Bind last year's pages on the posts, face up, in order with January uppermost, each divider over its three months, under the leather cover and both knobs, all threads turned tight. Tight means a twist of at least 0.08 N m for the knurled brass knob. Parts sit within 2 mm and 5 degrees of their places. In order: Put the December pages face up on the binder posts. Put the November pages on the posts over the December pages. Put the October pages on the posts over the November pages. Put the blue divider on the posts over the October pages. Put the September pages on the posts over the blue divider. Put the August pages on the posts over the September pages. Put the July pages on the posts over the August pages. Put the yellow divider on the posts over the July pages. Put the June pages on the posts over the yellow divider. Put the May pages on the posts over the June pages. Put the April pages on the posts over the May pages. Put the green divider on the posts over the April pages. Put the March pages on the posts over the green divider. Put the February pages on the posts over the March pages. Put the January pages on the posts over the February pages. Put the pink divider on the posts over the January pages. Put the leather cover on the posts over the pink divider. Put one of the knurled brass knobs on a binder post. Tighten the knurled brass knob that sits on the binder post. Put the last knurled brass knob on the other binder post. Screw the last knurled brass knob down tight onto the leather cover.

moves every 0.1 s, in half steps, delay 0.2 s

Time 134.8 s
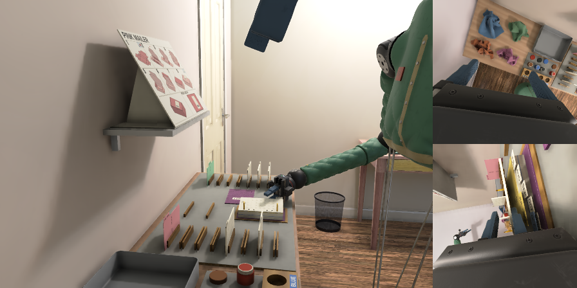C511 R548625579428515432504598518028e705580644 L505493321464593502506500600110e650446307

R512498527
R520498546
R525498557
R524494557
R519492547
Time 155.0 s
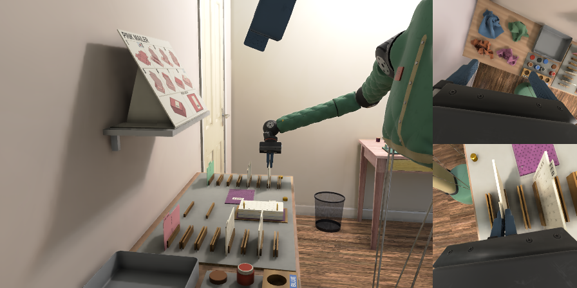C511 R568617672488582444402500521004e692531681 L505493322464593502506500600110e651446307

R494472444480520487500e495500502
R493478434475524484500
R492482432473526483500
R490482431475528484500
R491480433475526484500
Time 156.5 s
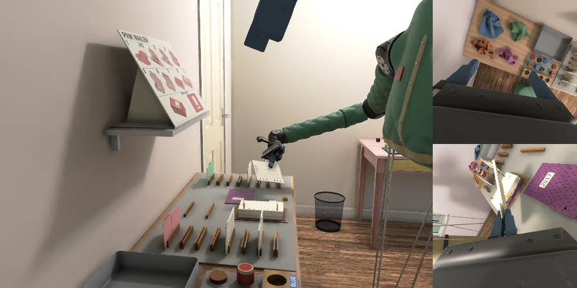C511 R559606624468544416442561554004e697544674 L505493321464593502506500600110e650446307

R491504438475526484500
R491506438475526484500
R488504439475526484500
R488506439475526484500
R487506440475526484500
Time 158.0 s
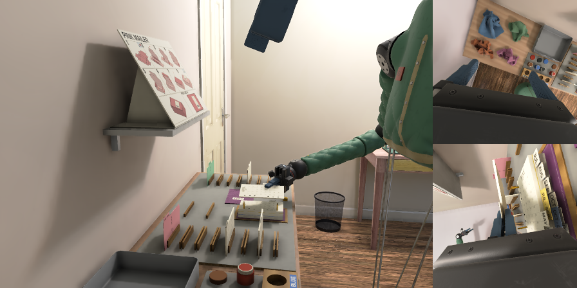C511 R549615579428515433504598518004e705573652 L505493321464593502506500600110e650446307

hold
hold
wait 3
R503498504
hold
hold
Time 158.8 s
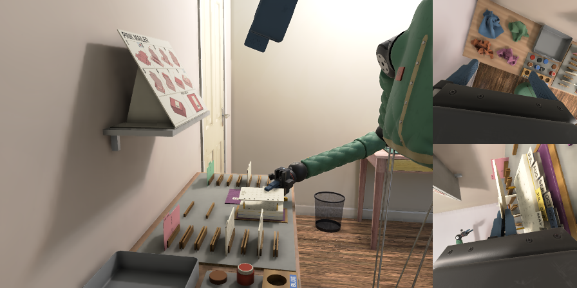C511 R549617579428516433504598518004e705574650 L505493321464593502506500600110e650446307

hold
R502500501
R501504503500502500500
R499510502
R500512500
R502514501499500502500
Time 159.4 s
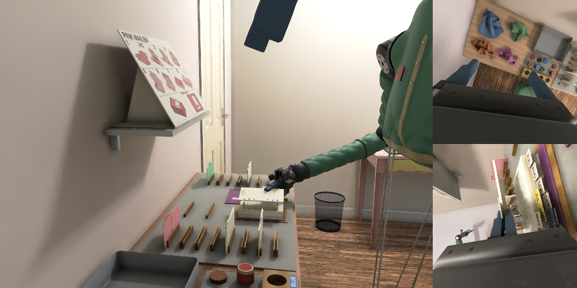C511 R549617579427516433505598518004e705575650 L505493321464593502506500600110e650446307

R503516502
R502518501
R501520503
R501518503
R501512503
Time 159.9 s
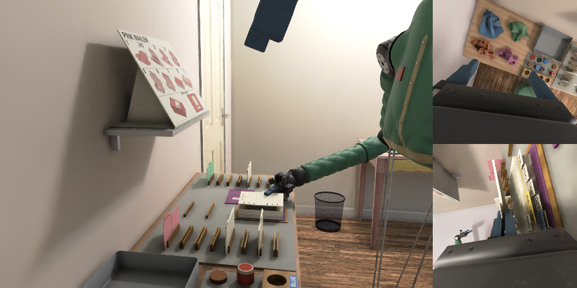C511 R549622579427515433504598518004e706578646 L505493321464593502506500600110e650446307

hold
hold
hold
R503498502500502500510
R503498502500502500509
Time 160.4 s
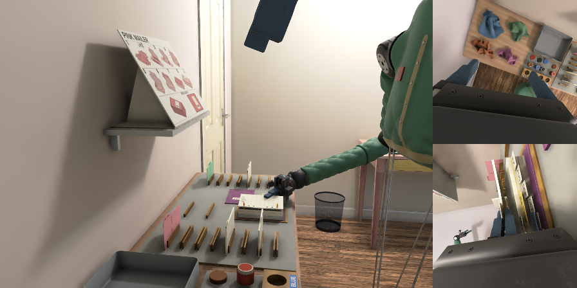C511 R548624579427515433504598518004e706580645 L505493321464593502506500600110e650446307

hold
hold
hold
hold
R503498506
R506498515
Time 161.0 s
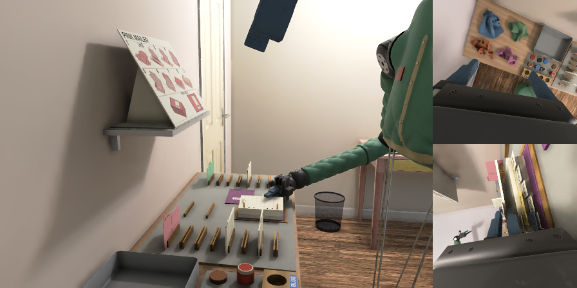C511 R549624579427515434504598518013e706580645 L505493321464593502506500600110e650446307

R512498527
R518498542
R522498551
R523496554
R520494546
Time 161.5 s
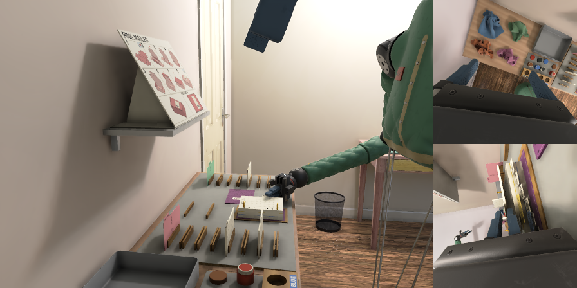C511 R551624584427515434504598518013e709578645 L505493321464593502506500600110e650446307

R515490536
R509490521
R504494509
hold
hold
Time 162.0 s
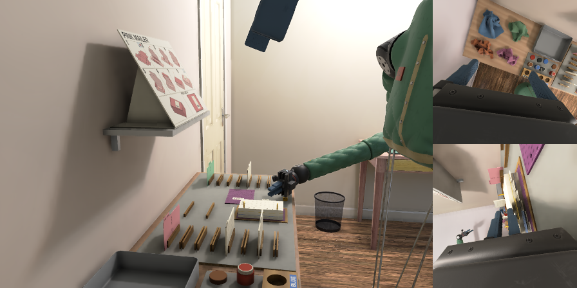C511 R555623594427515434504598518013e713574646 L505493321464593502506500600110e650446307

R498494508503496502517
R490486517506492506500
R480476532513486510500
R470468545518482512500
R465462556522478514500
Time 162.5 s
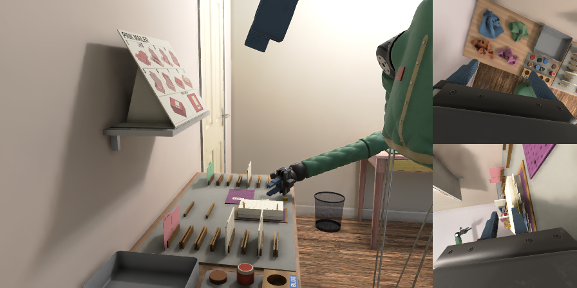C511 R553621596429516432501598521030e712573648 L505493321464593502506500600110e650446307

R463458559524476515500
R462456561525474516500
R463456559525474516500
R462458561523474517500
R461458563523474517500
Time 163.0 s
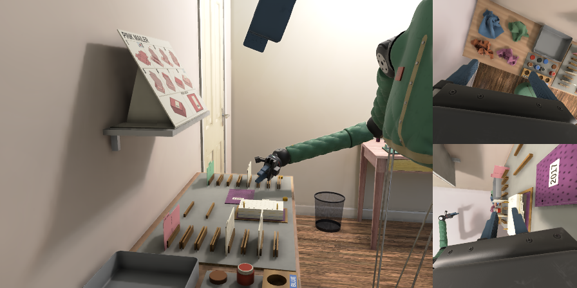C511 R544611611442523422482590540030e699566660 L505493321464593502506500600110e650446307

R462466561524476515500
R461470563525476516500
R463484562525476516500
R462492564525474516500
R462498561524474515500
